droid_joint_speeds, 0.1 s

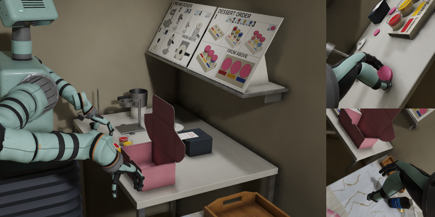R joints -65 68 39 140 78 -43 18, 222 -409 136, 0 0 -100, 97 23 0, 64, tips 12 1 105, 18 77 105, 3 77 105. L joints 25 78 -60 123 33 -48 76, 374 291 13, 0 0 -100, -97 26 0, 43, tips 13 -11 104, 18 -66 105, 3 -67 105. Torso joints 298. Base. Camera -151 -1417 765, 41 85 -33, 90 -44 1

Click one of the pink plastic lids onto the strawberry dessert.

[0.00, 0.00, 0.00, 0.00, 0.00, 0.00, -0.01, 0.21, 0.000, 0.000, 0.000, 0.000, 0.000, 0.000, 0.000, 0.000, 0.000, 0.10, 0.14, 0.05, 0.21, 0.22, -0.14, 0.03, 0.65, 0.000, 0.000, 0.000, 0.000, 0.000, 0.000, 0.000, 0.000, 0.000, 0.000, 0.000, 0.000, 0.00]
